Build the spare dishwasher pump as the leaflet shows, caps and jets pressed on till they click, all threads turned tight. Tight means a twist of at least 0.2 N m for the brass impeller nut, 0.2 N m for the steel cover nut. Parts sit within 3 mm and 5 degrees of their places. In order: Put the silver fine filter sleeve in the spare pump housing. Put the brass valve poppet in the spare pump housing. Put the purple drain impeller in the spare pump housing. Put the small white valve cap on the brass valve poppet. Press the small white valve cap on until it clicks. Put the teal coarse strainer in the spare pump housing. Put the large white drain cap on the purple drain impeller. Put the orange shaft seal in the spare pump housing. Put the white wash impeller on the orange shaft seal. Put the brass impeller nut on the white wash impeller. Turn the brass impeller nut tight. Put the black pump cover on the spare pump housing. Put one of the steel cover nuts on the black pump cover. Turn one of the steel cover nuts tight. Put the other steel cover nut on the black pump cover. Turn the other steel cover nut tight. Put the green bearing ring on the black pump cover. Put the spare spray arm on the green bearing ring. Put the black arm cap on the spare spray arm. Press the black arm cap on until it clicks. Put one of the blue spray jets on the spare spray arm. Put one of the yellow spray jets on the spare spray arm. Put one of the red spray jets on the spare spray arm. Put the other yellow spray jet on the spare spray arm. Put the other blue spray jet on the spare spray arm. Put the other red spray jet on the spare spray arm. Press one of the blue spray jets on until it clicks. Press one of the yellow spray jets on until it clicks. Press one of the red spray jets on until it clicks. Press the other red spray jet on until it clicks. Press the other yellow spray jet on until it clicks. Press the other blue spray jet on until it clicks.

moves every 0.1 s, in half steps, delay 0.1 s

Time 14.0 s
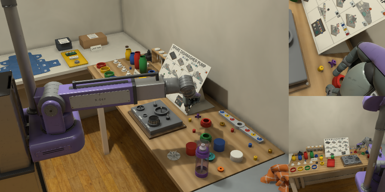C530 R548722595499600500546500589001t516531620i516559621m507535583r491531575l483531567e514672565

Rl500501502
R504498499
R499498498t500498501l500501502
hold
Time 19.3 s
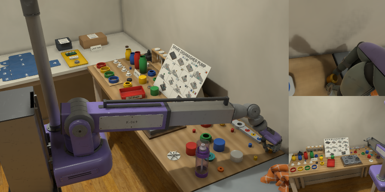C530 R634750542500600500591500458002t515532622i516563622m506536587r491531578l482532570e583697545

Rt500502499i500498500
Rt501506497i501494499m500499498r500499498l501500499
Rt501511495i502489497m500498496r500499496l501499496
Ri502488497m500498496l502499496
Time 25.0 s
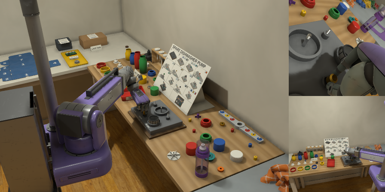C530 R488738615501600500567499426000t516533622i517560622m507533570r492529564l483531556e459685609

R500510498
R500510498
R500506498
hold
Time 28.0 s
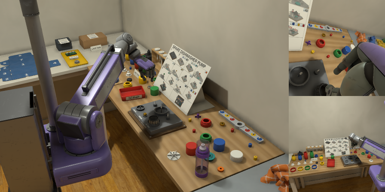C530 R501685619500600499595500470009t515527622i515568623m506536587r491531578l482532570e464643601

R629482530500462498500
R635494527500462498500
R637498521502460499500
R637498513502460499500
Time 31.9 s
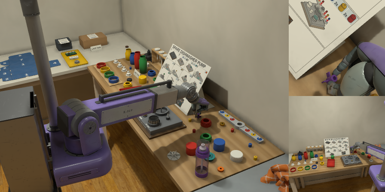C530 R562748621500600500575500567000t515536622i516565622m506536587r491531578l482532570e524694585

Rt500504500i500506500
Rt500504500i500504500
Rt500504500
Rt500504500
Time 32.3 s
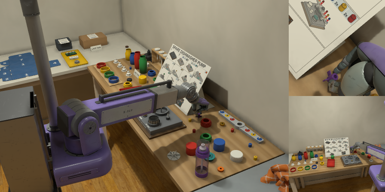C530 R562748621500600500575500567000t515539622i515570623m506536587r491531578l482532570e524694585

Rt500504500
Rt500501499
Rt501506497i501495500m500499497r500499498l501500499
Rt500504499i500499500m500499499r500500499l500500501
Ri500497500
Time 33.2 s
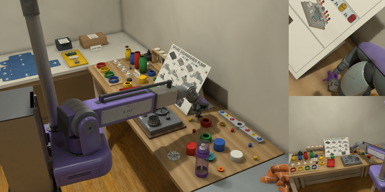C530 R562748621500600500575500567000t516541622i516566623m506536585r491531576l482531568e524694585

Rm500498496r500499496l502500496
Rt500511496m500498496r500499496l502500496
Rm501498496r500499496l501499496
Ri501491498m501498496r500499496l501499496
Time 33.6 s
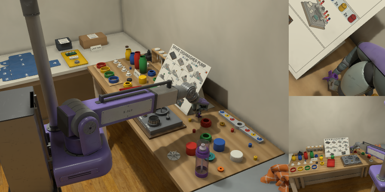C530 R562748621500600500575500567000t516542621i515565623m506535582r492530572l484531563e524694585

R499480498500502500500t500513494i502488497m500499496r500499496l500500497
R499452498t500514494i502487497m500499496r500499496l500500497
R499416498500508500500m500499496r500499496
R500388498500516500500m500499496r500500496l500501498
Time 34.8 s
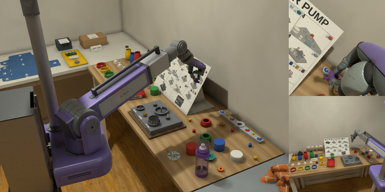C530 R552690623500600500593500536000t515542621i515565622m507534572r492528564l483531556e510645592

R372466516500524500500
R366486518500524500500
R363498520500524502500
R366502518500526502500
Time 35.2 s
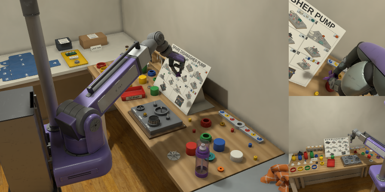C530 R526685627501600500598499519000t515542621i515565622m507533571r492528564l483531556e485642598

R366502519500526502500
R363502520500524502500
R365514520500524502500
R372532518500524502500
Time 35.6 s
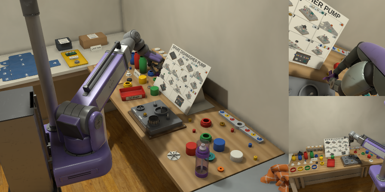C530 R499686631501600500600499501000t515542621i515565622m507533571r492528564l483531556e462643604

R391562515500524502500
R417594511499524504500
R451618507499524504500
R477630503500524502500
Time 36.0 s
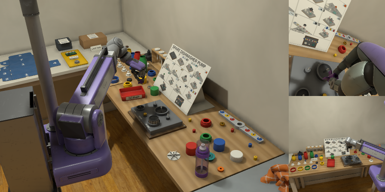C530 R481704634501600500599499484000t515542621i515565622m507533571r492528564l483531556e448658610

R494626501500522502500
R499616498500520502500
R500592498500514502500
R500568498
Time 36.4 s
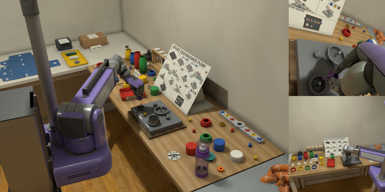C530 R481728634500600499595500470000t515542621i515565622m507533571r492528564l483531556e448677614

R500538498
hold
R500500498
hold
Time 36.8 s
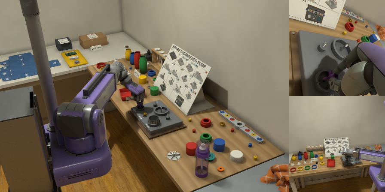C530 R481733634500600499595500470000t515542621i515565622m507533571r492528564l483531556e448681614

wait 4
R502500499502500500500
R504504499
R502508499
R500510500
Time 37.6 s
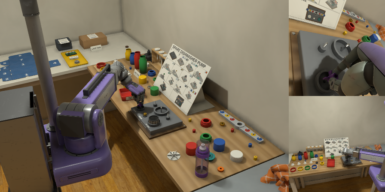C530 R481734634500600500595500470000t515542621i515565622m507533571r492528564l483531556e448681614

R500510500
R500510498
R500508498
R500508498
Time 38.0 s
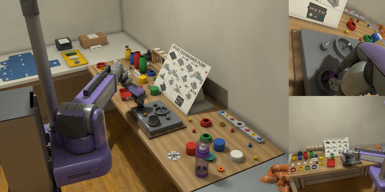C530 R481736634500600500595500470000t515542621i515565622m507533571r492528564l483531556e448683614

R500510498
R500510498
R500510498
R500506498
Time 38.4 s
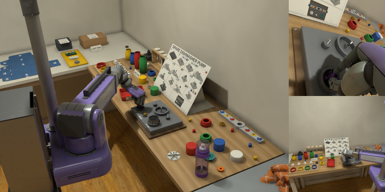C530 R481738634500600500595500470000t515542621i515565622m507533571r492528564l483531556e448685614

R500502498t500511496i502486497m500499499r500501498
hold
hold
hold
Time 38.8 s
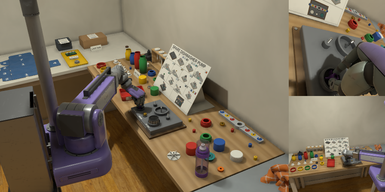C530 R481738634500600500595500470000t515541622i515565623m507533570r492529564l483531556e448685614

Rt500508497i501492499r500500499
R500498498t500502499i500498499r500500499
Rt500499500i500501500r499500500
Rr499500500
Rt500499500i500501500r500500499
Ri500501500r500500499
Rt500497500i500504500
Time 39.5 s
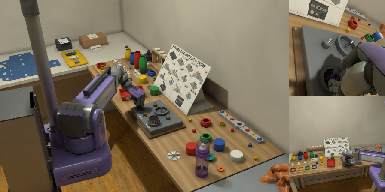C530 R481738634500600500595500470000t515539622i515566623m507532570r492529564l483531556e448685614

Rt500497500i500504500
Rt500496500m500500503r500500503l500500502
Rt500495500i500503500m500500505l500500506
Rt500494500r500500503l500500505
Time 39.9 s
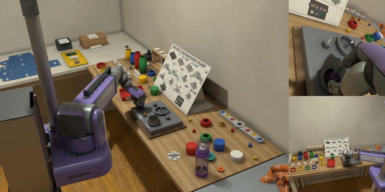C530 R481738634500600500595500470000t515537622i515569623m507532571r492529566l483531557e448685614

Rt500494500i499503500m500501503r500501503l500500502
Rt500494501i499504500m500501502l500500501
R502502500t500494501m500501502l500500501
Rt501491501m499504512r499502509l499502510
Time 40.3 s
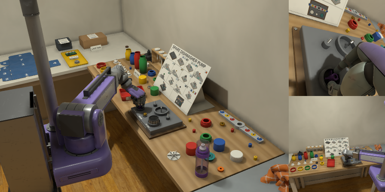C530 R481738634500600500595500470002t514535621i515571623m507533576r492530570l483531561e448685614

Rt501493501i500498500
hold
hold
R505482497t500488502i500503500
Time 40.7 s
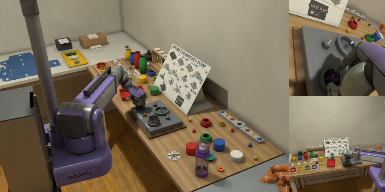C530 R481738634500600500595500470007t515531621i515571623m506537587r491531578l481533570e449685615

R513462497498502500500t500483502i500506500
R543452494494506501500t500489501i500506500
R572454491491512504500t500497500i500503500
R596460488488514505500
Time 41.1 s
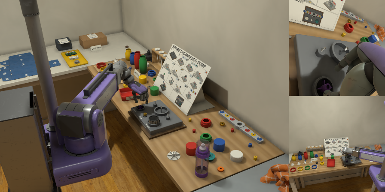C530 R489730633498600496594500466024t515517622i515576623m506537587r491531579l481533570e456679617

R606464489486514505500
R601470490487514503500
R591472489489512501500
R570478491493510502500
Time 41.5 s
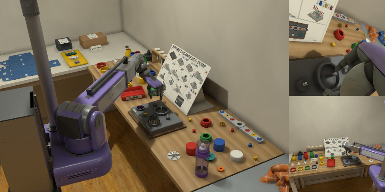C530 R509724631494599488590500457023t515519622i515576623m506537587r491531579l481533570e475673622

R549484493496506501500
R526492496498504500500
hold
hold
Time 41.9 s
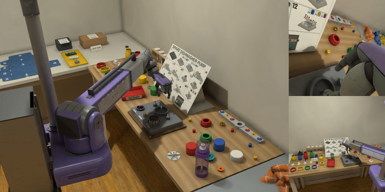C530 R516722631493599487589500454023t515519622i515576623m506537587r491531579l481533570e482672624

hold
hold
R500498498
B500503500
B499508500
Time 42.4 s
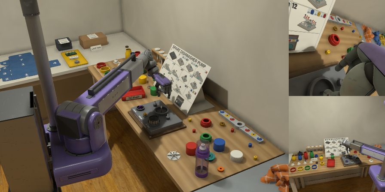C530 R516722631493599487589500454023t515519622i515576623m506537587r491531579l481533570e482672624

B499514500
B499519500
B499525500
B498530500
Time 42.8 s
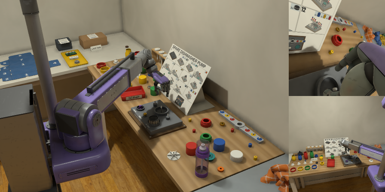C530 R513722638493599487589500454023t515519622i515576623m506537587r491531579l481533570e479672631

B497536500
B497541499
B497545499
B497550500
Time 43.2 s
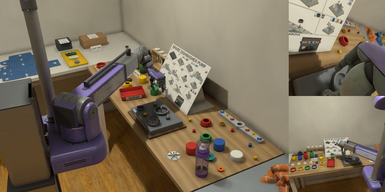C530 R507722653493599487589500454023t515519622i515576623m506537587r491531579l481533570e473672647

B496554500
B496557500
B495561499
B495564500
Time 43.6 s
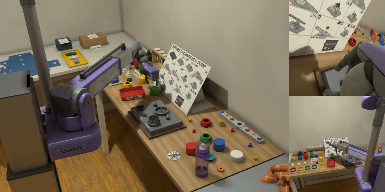C530 R498722675493599487589500454023t515519622i515576623m506537587r491531579l481533570e464672669

B495566500
B496569500
B496571499
B495572499
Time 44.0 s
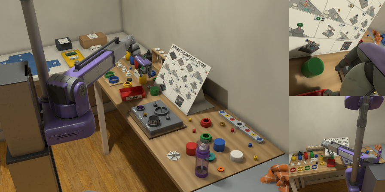C530 R488722702493599487589500454023t515519622i515576623m506537587r491531579l481533570e454672695

B495573499
B495574500
B495573500
B495572500
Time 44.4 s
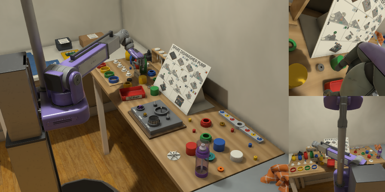C530 R477722730493599487588500453023t515519622i515576623m506537587r491531579l481533570e443672724

B495571499
B495570499
B495568499
B495566500
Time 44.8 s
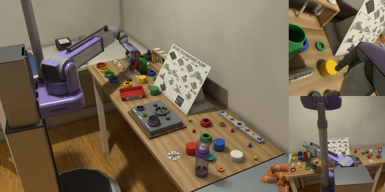C530 R467722757493599487588500453023t515519622i515576623m506537587r491531579l481533570e433672751

B496563500
B496560500
B496556500
B496552499
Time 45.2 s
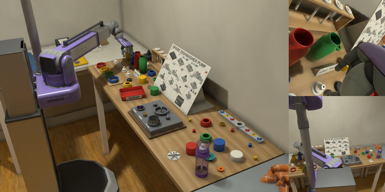C530 R458722781493599487588500453023t515519622i515576623m506537587r491531579l481533570e424672774

B497547499
B497543500
B497539500
B498533500
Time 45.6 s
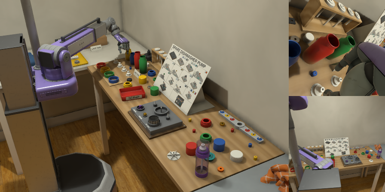C530 R451722798493599487588500453023t515519622i515576623m506537587r491531579l481533570e417672791

B498528500
B499522500
B499516500
B499511500
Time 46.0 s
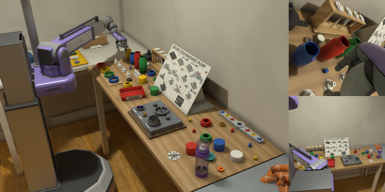C530 R448722807493599487588500453023t515519622i515576623m506537587r491531579l481533570e414672800

hold
hold
hold
hold
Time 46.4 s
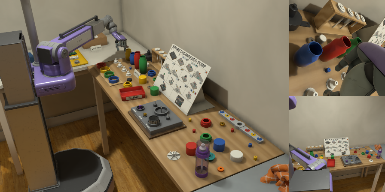C530 R448722808493599487588500453023t515519622i515576623m506537587r491531579l481533570e413672801

hold
R523488489498504501500
R551476475495508503500
R581466462490512506500
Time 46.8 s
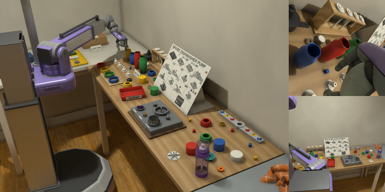C530 R452720806491599485587500451023t515519622i515576623m506537587r491531579l481533570e418670801

R599462456488514507500
R610464452486514507500
R608470452488514507500
R588478459490512506500
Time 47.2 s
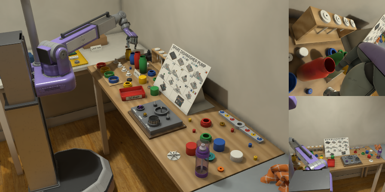C530 R473713796484596478582501442023t515519622i515576623m506537587r491531579l481533570e441665800

R560486471493508504500
R530492485496504501500
R512496493
hold
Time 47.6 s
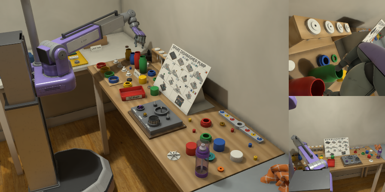C530 R481711793481595476579500439023t515519622i515576623m506537587r491531579l481533570e451664799

hold
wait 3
R497498497
hold
hold
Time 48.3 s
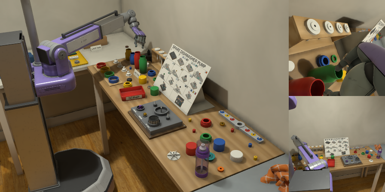C530 R481711793481595475579500439023t515519622i515576623m506537587r491531579l481533570e450664799

hold
R516506504508512500500t500501500i500499500
R534514512516526500500
R546520515523534499500
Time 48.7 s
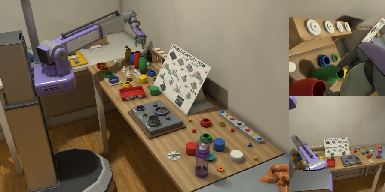C530 R484713794479596482574504433022t515519622i515576623m506537587r491531579l481533570e455664800

R546524515523534499500
R538532511521528499500
R529540509515522499500
R516552504509512498500
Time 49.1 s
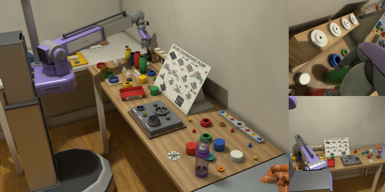C530 R492720798478598500559513420021t515519622i515575623m506537587r491531579l481533570e466667800

R506562501
R500568498
R500566498
R499560498
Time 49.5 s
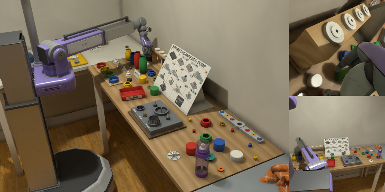C530 R493734798479598502557514419021t515519622i515575623m506537587r491531579l481533570e467679800

R499550498
R499530498
hold
hold
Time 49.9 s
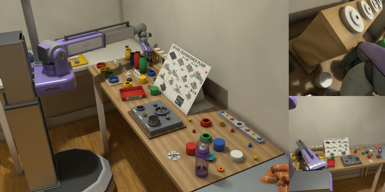C530 R493741798479598502557514419021t515519622i515575623m506537587r491531579l481533570e467686800

hold
hold
R499508498
R499518496
R499524496
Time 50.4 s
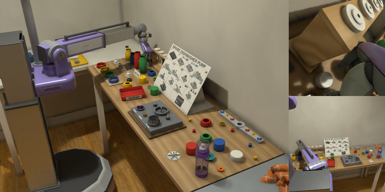C530 R493743798479598502557514419021t515519622i515575623m506537587r491531579l481533570e467687799

R499522498t500502500i500499500
R499524498t500505500i500496500
R499522498
R500514498t500505500i500496500
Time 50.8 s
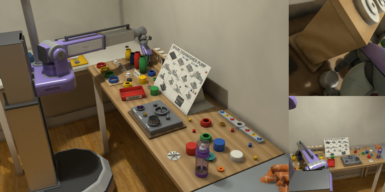C530 R493748798479598502557514419016t515523622i515572623m506537587r491531579l481533570e467692799

Rt500505500i500496500
Rt500505500i500496500
R499496498t500502499i500498500m500499499r500500499
Rt500506498i500494499m500499497r500499497l501499499
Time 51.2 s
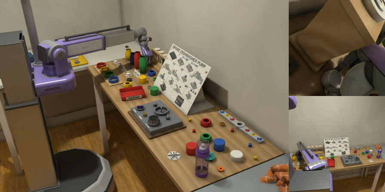C530 R493749798479598502557514419013t515526623i515571623m506537587r491531578l481533570e467692799

Rt500511496i501489498m501498496r500499496l501499496
Rt501511497m501498496r500499496l502499496
Rt501512497i502488498m500498496r500499496l502500496
Rt501511497m500498496r500499496l502500496
